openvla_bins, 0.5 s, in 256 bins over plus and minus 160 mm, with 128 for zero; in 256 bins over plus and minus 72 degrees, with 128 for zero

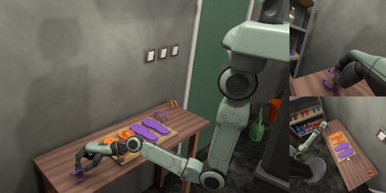R -278 315 1065, -59 79 15, -80 -60 4, 4, tips 20 44 148, 30 68 149, 8 67 150, -13 49 75. Camera 1616, 5 -90 -43

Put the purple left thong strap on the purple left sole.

129 123 125 128 128 128 0 128 128 128 128 127 128 128 128 128 128 129 124
